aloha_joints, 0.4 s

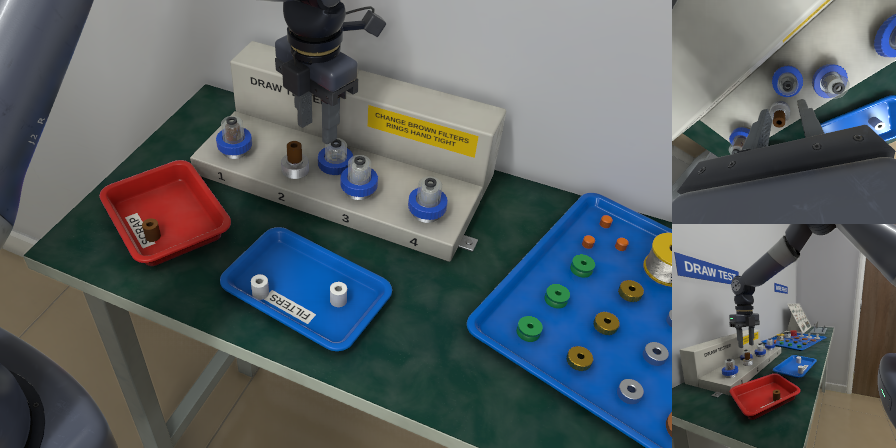R joints 2 58 59 0 63 -168, 642 -15 110, 1 1 -100, -24 -97 -1, 40. Torso joints 537. Base. Camera -19 -460 722, 60 37 -71, 53 -85 0
[0.029, 1.009, 1.027, 0.007, 1.093, -2.928, 0.36, 0.537, 0.000, 0.000, 0.000]

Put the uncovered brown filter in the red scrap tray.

[-0.014, 0.996, 1.150, 0.002, 0.987, -2.923, 0.36, 0.537, 0.000, 0.000, 0.000]
